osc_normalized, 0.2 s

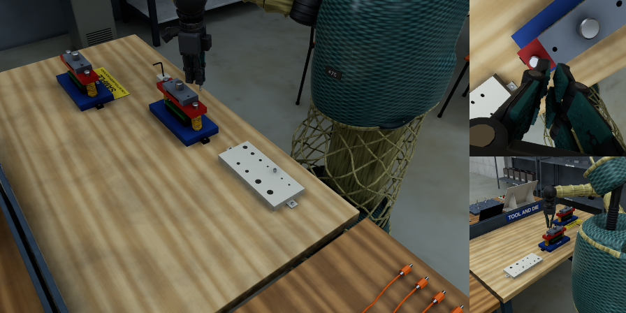R 564 -222 1019, 0 1 -100, -83 -55 0, 8. Base. Camera 1162 624 1632, -50 -56 -67, -75 66 1

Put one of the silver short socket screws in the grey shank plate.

[0.026, -0.276, 0.066, 0.000, 0.000, 0.000, 0.99, 0.000, 0.000, 0.000]
